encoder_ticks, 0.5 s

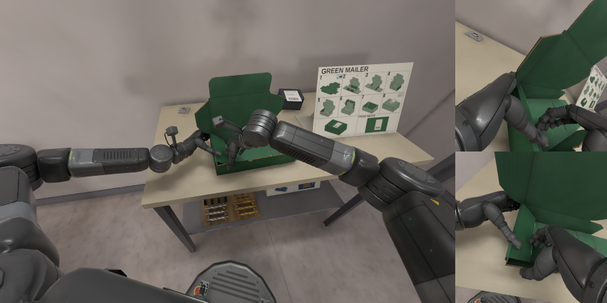R joints 77 13 -78 96 57 -75 76, 455 104 942, -24 28 -93, 96 21 -19, 59, tips 14 7 124, 21 81 125, 4 82 125, -12 83 121, -27 84 109. L joints 75 65 -102 114 149 23 11, 519 159 961, 34 -89 -29, -93 -37 4, 96, tips 15 26 115, 21 -120 115, 4 -120 117, -12 -121 113, -28 -116 93. Torso joints 293. Base. Head 13 45. Camera 90 20 1383, 66 16 -73, 23 -97 -1
2921,2199,1166,3144,2692,1193,2917,59,14,7,124,21,81,125,4,82,125,-12,83,121,-27,84,109,2907,2783,892,3344,3745,2306,2169,96,15,26,115,21,-120,115,4,-120,117,-12,-121,113,-28,-116,93,293,0,0,2048,2197,2558

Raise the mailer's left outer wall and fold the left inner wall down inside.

2927,2149,1177,3022,2833,1164,2769,41,16,25,123,20,73,125,4,78,125,-12,76,121,-27,78,109,2891,2783,901,3344,3723,2315,2178,96,7,26,114,22,-120,116,4,-120,117,-12,-121,113,-28,-117,92,293,0,0,2048,2197,2558
